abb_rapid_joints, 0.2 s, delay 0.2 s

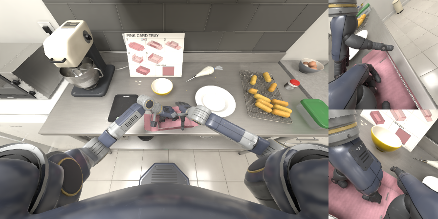R joints 60 46 -108 111 20 -66 58, 420 -95 28, -7 13 -99, 99 11 -5, 96, tips 15 -30 115, 26 143 97, 4 153 102, -18 145 97, -39 125 83. L joints 28 30 -69 86 53 -69 -45, 411 -27 -2, 1 0 -100, -12 99 -1, 28, tips 16 -17 106, 16 -76 107, 6 -44 74, -10 -40 66, -22 -39 60. Torso joints 693. Base. Head 0 58. Camera 98 0 640, 53 0 -85, 0 -100 0
T_ROB_R: MoveAbsJ [60.1,45.6,-107.8,111.0,19.5,-66.3,58.3], vmax, fine, tool0;
T_ROB_R: g_MoveTo 96.0;
T_ROB_R: Set_thumb [14.6,-30.0,114.6];
T_ROB_R: Set_index [26.3,143.2,96.7];
T_ROB_R: Set_middle [4.0,153.0,101.8];
T_ROB_R: Set_ring [-17.7,144.7,97.2];
T_ROB_R: Set_little [-38.9,124.9,83.2];
T_ROB_L: MoveAbsJ [27.6,29.7,-68.6,86.3,52.9,-69.2,-44.6], vmax, fine, tool0;
T_ROB_L: g_MoveTo 27.6;
T_ROB_L: Set_thumb [16.0,-17.4,106.3];
T_ROB_L: Set_index [16.1,-76.4,107.2];
T_ROB_L: Set_middle [6.0,-43.6,74.1];
T_ROB_L: Set_ring [-9.7,-40.4,66.2];
T_ROB_L: Set_little [-21.7,-39.4,59.6];
Set_torso [693.0];
Set_base [0.0,0.0,0.0];
Set_head [0.0,58.0];

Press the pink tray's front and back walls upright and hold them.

T_ROB_R: MoveAbsJ [59.7,45.8,-107.3,110.1,20.9,-66.3,57.6], vmax, fine, tool0;
T_ROB_R: Set_thumb [11.6,-28.6,115.1];
T_ROB_R: Set_index [26.2,143.2,96.7];
T_ROB_R: Set_ring [-17.6,144.7,97.2];
T_ROB_R: Set_little [-38.9,125.2,83.2];
T_ROB_L: MoveAbsJ [27.2,29.6,-68.8,84.4,52.8,-68.6,-45.5], vmax, fine, tool0;
T_ROB_L: g_MoveTo 29.4;
T_ROB_L: Set_thumb [14.3,-17.2,106.5];
T_ROB_L: Set_index [15.1,-79.4,111.2];
T_ROB_L: Set_middle [6.0,-43.6,73.4];
T_ROB_L: Set_ring [-9.7,-40.5,65.4];
T_ROB_L: Set_little [-21.2,-39.0,59.1];
Set_torso [692.1];
